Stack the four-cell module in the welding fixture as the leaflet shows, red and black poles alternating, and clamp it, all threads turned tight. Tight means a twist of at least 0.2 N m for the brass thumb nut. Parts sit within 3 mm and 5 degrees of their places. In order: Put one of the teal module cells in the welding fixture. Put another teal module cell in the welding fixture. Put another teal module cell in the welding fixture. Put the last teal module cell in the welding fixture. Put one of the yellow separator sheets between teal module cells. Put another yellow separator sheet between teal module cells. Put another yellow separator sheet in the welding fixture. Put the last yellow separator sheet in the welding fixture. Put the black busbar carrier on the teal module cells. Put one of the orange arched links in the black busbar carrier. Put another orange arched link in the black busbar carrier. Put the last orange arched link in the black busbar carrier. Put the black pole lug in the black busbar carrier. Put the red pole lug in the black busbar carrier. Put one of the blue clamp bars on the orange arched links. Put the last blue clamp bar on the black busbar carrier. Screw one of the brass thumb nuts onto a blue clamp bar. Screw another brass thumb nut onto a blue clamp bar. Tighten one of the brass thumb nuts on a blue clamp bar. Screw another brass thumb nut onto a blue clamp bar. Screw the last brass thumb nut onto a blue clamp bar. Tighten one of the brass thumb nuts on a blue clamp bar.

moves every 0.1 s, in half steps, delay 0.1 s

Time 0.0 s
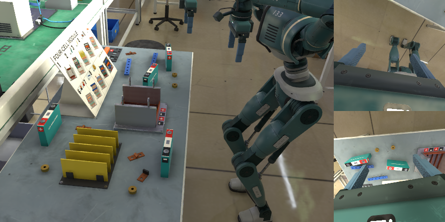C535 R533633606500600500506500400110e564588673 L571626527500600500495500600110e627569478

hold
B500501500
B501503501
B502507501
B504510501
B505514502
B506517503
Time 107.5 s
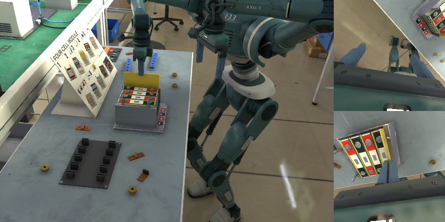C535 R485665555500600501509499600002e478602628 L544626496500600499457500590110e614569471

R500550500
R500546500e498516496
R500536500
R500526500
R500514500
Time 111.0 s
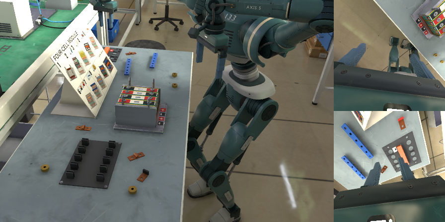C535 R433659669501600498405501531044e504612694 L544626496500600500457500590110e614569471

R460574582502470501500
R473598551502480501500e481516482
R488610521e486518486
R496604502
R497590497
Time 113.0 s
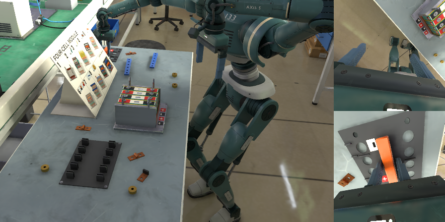C535 R427705687500600500400500508033e497623688 L544626496500600499457500590110e614569471

hold
hold
R500496500
R500474500
R502444501
R502410501
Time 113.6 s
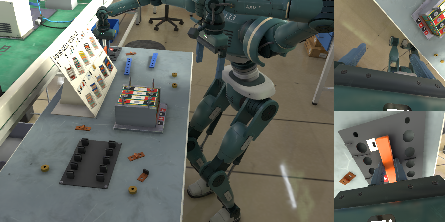C535 R427701687500600500400500508023e498622688 L544626496500600499457500590110e614569471

R504386501
R510374503
R515372507
R525376511
R537384512
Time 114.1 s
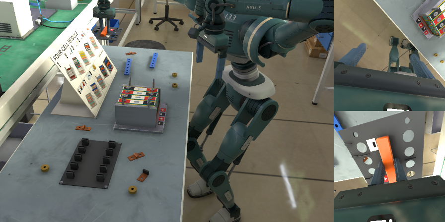C535 R430671688499600500400499508023e504615694 L544626496500600499457500590110e614569471

R553410518
R564444517
R566474490
R561492455
R555498416
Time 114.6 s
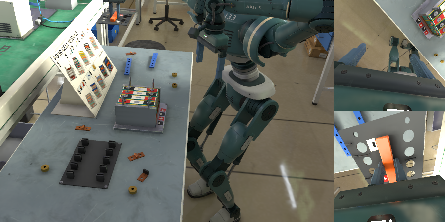C535 R444654689499600500400499508023e515615703 L544626496500600499457501590110e614569471

R547500391
R540500377
R535502373
R534502372
R532502371e456484471
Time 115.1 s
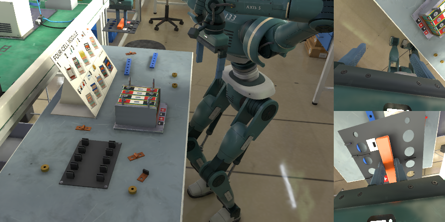C535 R456654660499600500400499508023e516615703 L544626496500600499457500590110e614569471

R528500370e449476465 Le498498499
R527500368e441474456
R527500371e439474449
R528502373e435476438
R530500371e436472431
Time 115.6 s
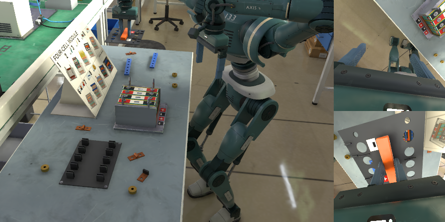C535 R463654627500600500400500508023e503610693 L544626496500600499457500590110e614569471

R528500373
R528500373
R528502373
R528500373
R530500374e460478391
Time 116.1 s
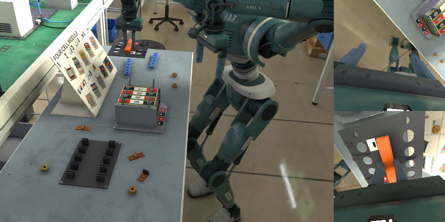C535 R470654597500600501400500509023e486603670 L544626496500600499457501590110e614569471

R529498375e470478386
R529498375e478486383
R530502374e486492379
R527508377
R525516383497500500500
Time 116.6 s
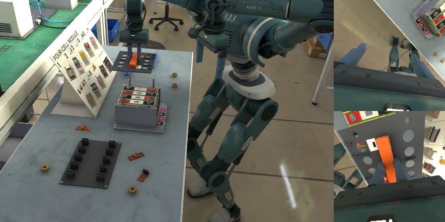C535 R479655561500600501400500509023e479599639 L544626496500600499457501590110e614569471

R523526394
R518536419
R512544445
R504542470
R500534487
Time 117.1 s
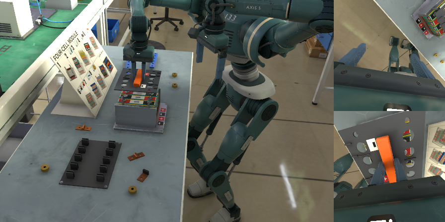C535 R483662540499600500400500509023e480603615 L544626496500600499457500590110e614569471

R498518496
R500506500
hold
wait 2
R499502502501500498500
R497504500
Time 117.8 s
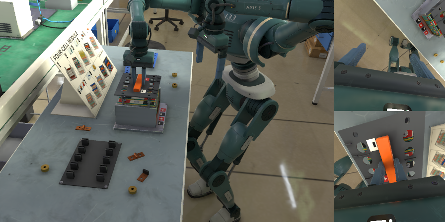C535 R484667538499600499400499508023e481605613 L544626496500600499457500590110e614569471

R498508499
R500510500502500501500
R500512500
R500510500
R500512500
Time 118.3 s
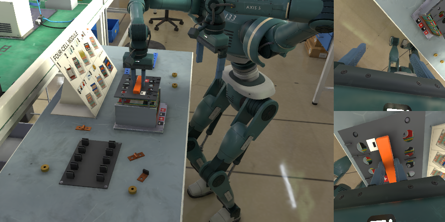C535 R483669538500600501400500509023e481606612 L544626496500600500457500590110e614569471

R500510500
R500512500
R500512500
R500510500
R500510500
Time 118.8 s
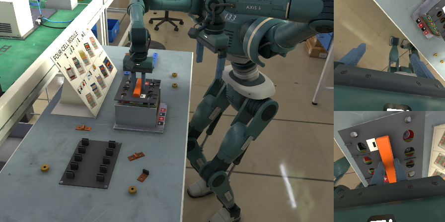C535 R483672538500600501400500509023e480608612 L544626496500600499457500590110e614569471

R500510500
R500512500
R500510500
R500510500
R500510500
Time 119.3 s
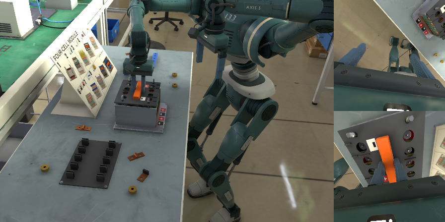C535 R483676538500600501400500509023e480610612 L544626496500600499457500590110e614569471

R500512500
R500512500
R500508500
hold
hold
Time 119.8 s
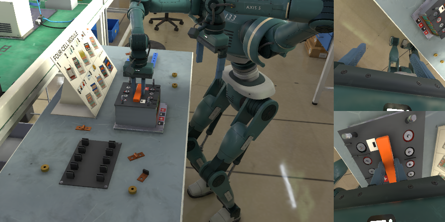C535 R483678538499600500400499508023e480611612 L544626496500600499457500590110e614569471

R502502501501500498512
R500502500
hold
hold
R500496500
R500482500
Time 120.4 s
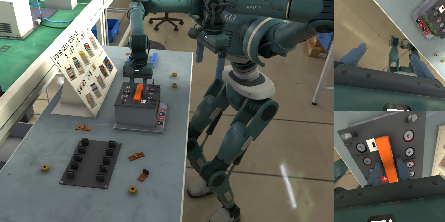C535 R483679538500600501400500509035e480611612 L544626496500600499457500590110e614569471

R500464500498500499500
R500444500
R502432501
R502436501
R500450500
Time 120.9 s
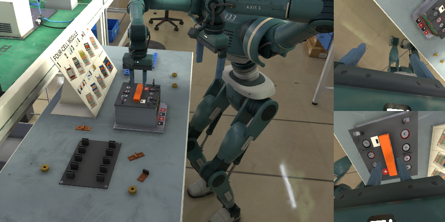C535 R483670538501600500400500509035e481606613 L544626496500600499457500590110e614569471

R500474500
R500492500
R500500500
hold
B501501501
B503505505
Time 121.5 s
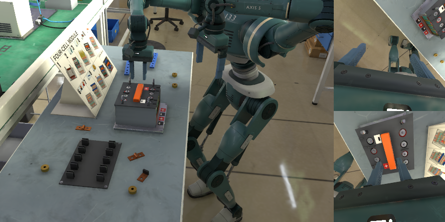C535 R483661538501600500400501509035e481603613 L544626496500600499457500590110e614569471

B507511512
B511518520
B515525528
B518530533
B521534537
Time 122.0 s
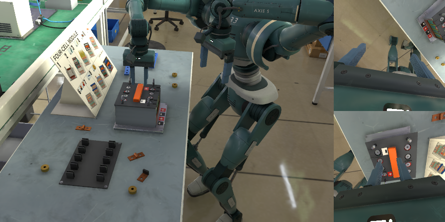C535 R485661525501600500400501503035e479603599 L548626485500600499452501588110e620569465

B521535539
B521535538
B519532536
B517528531
B514523526
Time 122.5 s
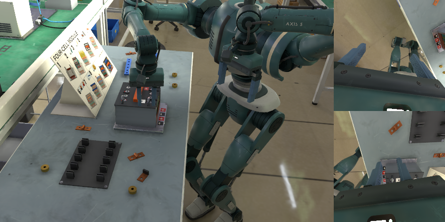C535 R494661490500600501401500489035e477603563 L562626459500600500441500581110e635569449

B510516518
B505508510
hold
hold
hold
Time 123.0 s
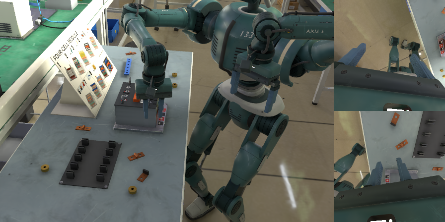C535 R499661476500600501401500484035e478603547 L568626449500600500436500577110e643569443

hold
hold
R494512501500514500503
R487526500500530500500
R479540500500548500500
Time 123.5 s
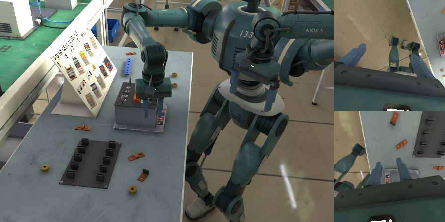C535 R499661476500600500401500485035e478603548 L568626450500600499436500577110e642569443

R474550499500560500500
R472560500500568500500
R472560500500570500500
R470562501500572500500
R470560501500572500500
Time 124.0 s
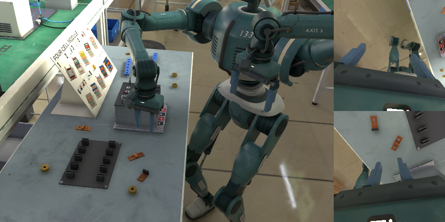C535 R492675476501600500408500540038e477610548 L568626450500600499436500577110e643569443

R473560501500566500500
R477560499499556502500
R483556499499542502500
R487552500500528500500
R493542499500516500500
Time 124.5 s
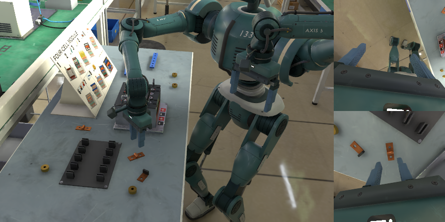C535 R486690476500600500440500580038e477617548 L568626450500600499436500577110e643569443

R500530500
R500516500
hold
R500500500
hold
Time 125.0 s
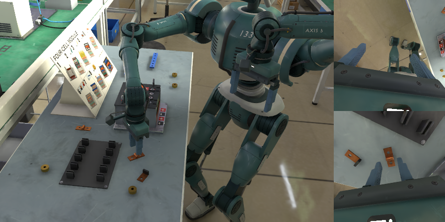C535 R484698476500600500449500586038e477621547 L568626450500600499436500577110e643569443

hold
hold
hold
R499498502
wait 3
R500522500
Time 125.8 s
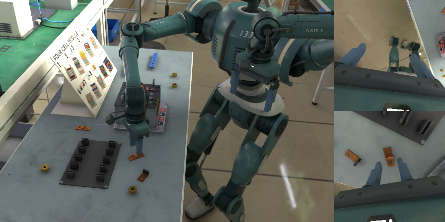C535 R484698476500600500449500586038e477621548 L568626450500600499436500577110e643569443

R500540500502500501500
R502544501
R500532500500500500462
R500520500
hold
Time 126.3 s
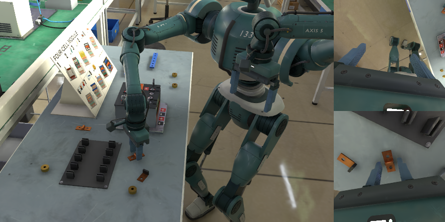C535 R485705476500600500449500586034e478625546 L568626450500600499436500577110e643569443

hold
hold
hold
R500494500
R500472500
R500444503
